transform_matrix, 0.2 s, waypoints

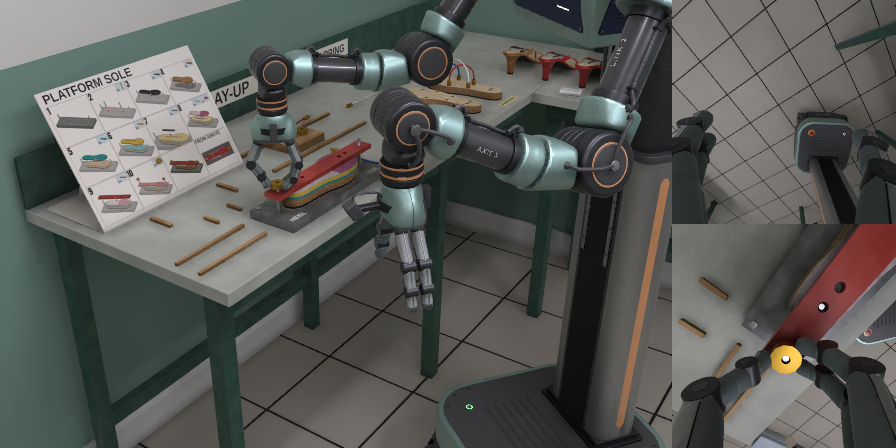R 577 -198 892, 0 0 -100, -97 23 0, 21, tips 0 -19 145, 12 19 146, -12 18 146. L 528 335 971, 0 0 -100, 0 -100 0, 126, tips 0 75 145, 12 -74 147, -12 -74 147. Base. Camera 913 1260 1584, -27 -84 -47, -95 31 -2
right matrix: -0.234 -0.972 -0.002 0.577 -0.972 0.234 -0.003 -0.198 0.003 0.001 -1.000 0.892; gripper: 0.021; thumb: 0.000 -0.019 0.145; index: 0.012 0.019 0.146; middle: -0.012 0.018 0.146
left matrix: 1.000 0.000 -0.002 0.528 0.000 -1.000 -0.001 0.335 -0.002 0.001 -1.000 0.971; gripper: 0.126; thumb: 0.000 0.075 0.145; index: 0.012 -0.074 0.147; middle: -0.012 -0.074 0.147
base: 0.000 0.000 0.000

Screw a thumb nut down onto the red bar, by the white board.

right matrix: -0.552 -0.834 0.005 0.577 -0.834 0.552 -0.007 -0.199 0.003 -0.007 -1.000 0.892; gripper: 0.006; thumb: 0.000 -0.012 0.142; index: 0.012 0.012 0.144; middle: -0.012 0.013 0.145
left matrix: 1.000 0.000 -0.001 0.528 0.000 -1.000 0.000 0.334 -0.001 0.000 -1.000 0.971
